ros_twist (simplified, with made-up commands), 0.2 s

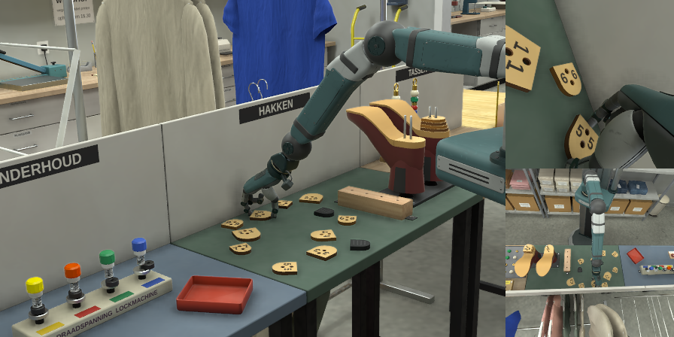R 684 332 815, 22 -19 -96, 66 75 1, 33, tips 15 13 124, 15 78 125, 7 44 69. Base. Camera -924 1005 1440, 89 -36 -28, -39 -92 -4

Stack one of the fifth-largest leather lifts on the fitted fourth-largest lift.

twist: {linear: {x: -0.006, y: -0.001, z: 0.000}, angular: {x: -0.41, y: -0.57, z: 0.76}}
gripper: {position: 0.019}
thumb: {thumb_x: 0.000, thumb_y: 0.000, thumb_z: 0.000}
index: {index_x: 0.000, index_y: 0.000, index_z: 0.000}
middle: {middle_x: 0.000, middle_y: 0.000, middle_z: 0.000}
cmd_vel: {linear: {x: 0.000, y: 0.000}, angular: {z: 0.00}}
